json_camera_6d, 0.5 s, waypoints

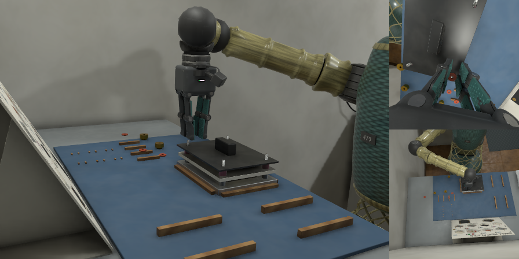R -2 0 952, -3 97 25, -88 9 -46, 19. Base. Camera 342, 3 -97 -24
{"arm": {"position": [-0.002, 0.000, 0.952], "rotation": [0.465, 0.233, -0.854, -0.885, 0.085, -0.458], "gripper": 0.019}, "base": [0.000, 0.000, 0.000]}

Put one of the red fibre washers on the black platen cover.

{"arm": {"position": [-0.008, 0.014, 0.966], "rotation": [0.459, 0.231, -0.858, -0.888, 0.089, -0.451], "gripper": 0.015}, "base": [0.000, 0.000, 0.000]}
